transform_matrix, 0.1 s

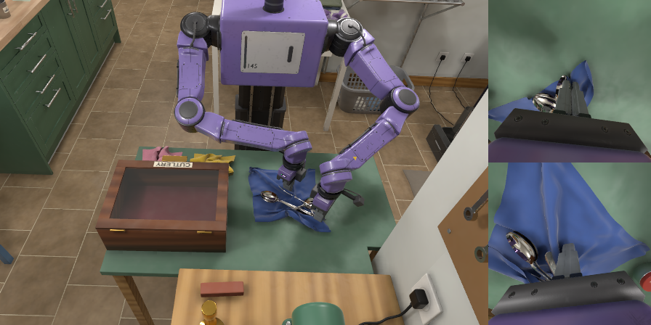R 416 72 13, 0 0 -100, -78 62 0, 0. L 537 161 27, 1 -1 -100, 81 -58 1, 6. Base. Camera 1150 -117 931, -68 3 -73, 0 100 4
right matrix: -0.621 -0.784 0.003 0.416 -0.784 0.621 0.004 0.072 -0.005 0.000 -1.000 0.013; gripper: 0.000
left matrix: 0.583 0.812 0.005 0.537 0.812 -0.583 -0.009 0.161 -0.004 0.009 -1.000 0.027; gripper: 0.006
base: 0.000 0.000 0.000

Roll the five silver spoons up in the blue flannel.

right matrix: -0.621 -0.784 0.000 0.416 -0.784 0.621 0.002 0.072 -0.002 0.002 -1.000 0.009
left matrix: 0.583 0.812 -0.002 0.536 0.812 -0.583 -0.004 0.163 -0.004 0.001 -1.000 0.021; gripper: 0.003
base: 0.000 0.000 0.001
